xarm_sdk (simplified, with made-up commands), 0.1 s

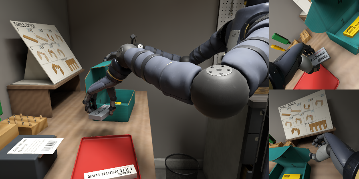R 688 -211 176, 21 80 -56, 98 -16 13, 31, tips 15 24 124, 21 70 125, 4 70 125, -12 70 121, -28 72 109. L 569 227 83, 0 0 -100, -99 16 0, 45, tips 16 -18 124, 21 -78 125, 4 -79 125, -12 -78 121, -27 -75 109. Base. Camera 333 835 339, 19 -94 -27, -98 -20 0
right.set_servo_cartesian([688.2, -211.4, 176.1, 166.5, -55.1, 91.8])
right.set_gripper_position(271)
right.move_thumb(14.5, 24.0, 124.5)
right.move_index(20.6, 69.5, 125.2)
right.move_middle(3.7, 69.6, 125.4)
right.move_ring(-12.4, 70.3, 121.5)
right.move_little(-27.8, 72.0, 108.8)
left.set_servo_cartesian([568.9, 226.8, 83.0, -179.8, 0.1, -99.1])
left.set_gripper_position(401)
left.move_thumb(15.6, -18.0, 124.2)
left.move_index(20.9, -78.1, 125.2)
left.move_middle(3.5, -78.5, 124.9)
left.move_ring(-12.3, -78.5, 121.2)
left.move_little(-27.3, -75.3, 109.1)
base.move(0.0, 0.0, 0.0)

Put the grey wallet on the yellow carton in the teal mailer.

right.set_servo_cartesian([688.1, -211.7, 176.1, 166.5, -55.1, 91.8])
right.set_gripper_position(273)
right.move_thumb(14.7, 24.1, 124.5)
right.move_index(20.6, 69.6, 125.2)
right.move_middle(3.7, 69.7, 125.3)
right.move_little(-27.7, 71.8, 108.8)
left.set_servo_cartesian([572.2, 193.3, 95.7, -179.9, 0.1, -107.8])
left.set_gripper_position(270)
left.move_thumb(16.2, -30.5, 122.0)
left.move_index(21.0, -71.1, 124.5)
left.move_middle(3.7, -75.2, 124.2)
left.move_ring(-12.2, -77.3, 121.4)
left.move_little(-27.3, -75.4, 109.1)
